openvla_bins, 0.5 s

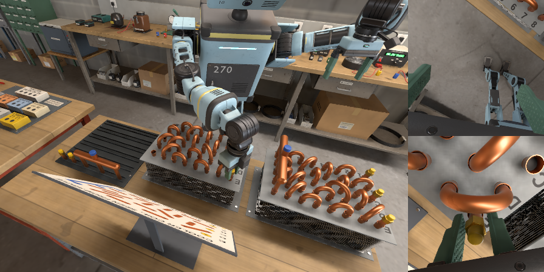R 97 131 656, -4 73 68, 76 -42 49, 28. L 495 -216 664, -4 74 68, -100 -1 -6, 110. Base. Camera 705, 5 -74 -67

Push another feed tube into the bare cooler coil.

128 104 107 128 128 128 65 128 128 128 128 128 128 255 128 128 128
